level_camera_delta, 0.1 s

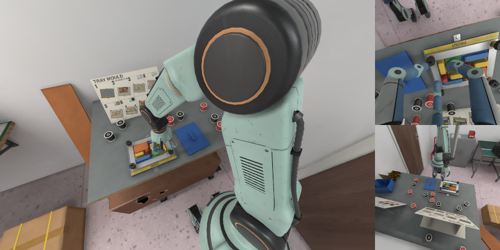R -114 562 305, 0 100 -1, -94 1 35, 44, tips 0 -30 147, 26 15 147, -26 15 147. Base. Head -25 52. Camera 1521, 0 79 62, 100 0 0

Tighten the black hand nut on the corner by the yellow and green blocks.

R516541507500463500501t500500500i500500500m500500500 B500500500 E500499
